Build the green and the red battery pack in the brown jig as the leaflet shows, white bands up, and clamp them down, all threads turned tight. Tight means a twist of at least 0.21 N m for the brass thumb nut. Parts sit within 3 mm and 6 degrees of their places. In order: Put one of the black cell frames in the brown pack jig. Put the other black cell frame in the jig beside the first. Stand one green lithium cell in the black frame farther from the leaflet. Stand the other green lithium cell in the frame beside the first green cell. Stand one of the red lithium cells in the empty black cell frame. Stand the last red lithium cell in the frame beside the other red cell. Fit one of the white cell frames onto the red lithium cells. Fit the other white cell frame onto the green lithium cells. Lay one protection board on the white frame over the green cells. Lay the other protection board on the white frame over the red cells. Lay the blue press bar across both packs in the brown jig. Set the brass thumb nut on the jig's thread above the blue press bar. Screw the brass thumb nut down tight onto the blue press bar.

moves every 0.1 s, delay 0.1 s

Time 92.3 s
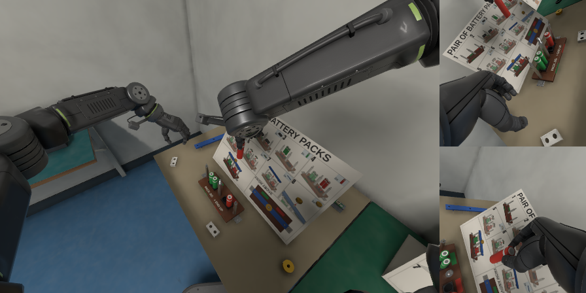C546 R511585333501600500538500592006t513526604i513552605m506538553r491535547l482535543e564500296 L458612364500600500400500501041t513487604i518434605m503434605r490434602l477432592e405553300

R481560476500516501500e446534527
R484562480500514501500e451541525
R487562484500511501500
R492558489e472549521
R496549493500503501500e487547519
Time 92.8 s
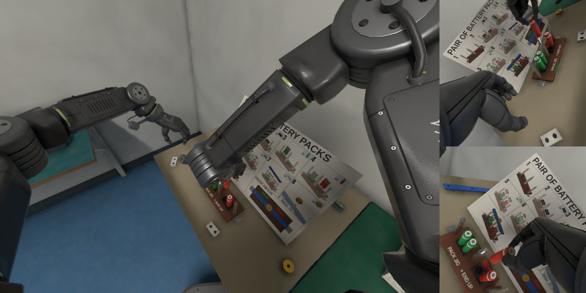C546 R502614323501600500559500581006t513526604i513552605m506538553r491535547l482535543e539519310 L458612364500600500400500501041t513487604i518434605m503434605r490434602l477432592e406553300

R500531496e497534513
hold
R501503498500500500500
hold
hold
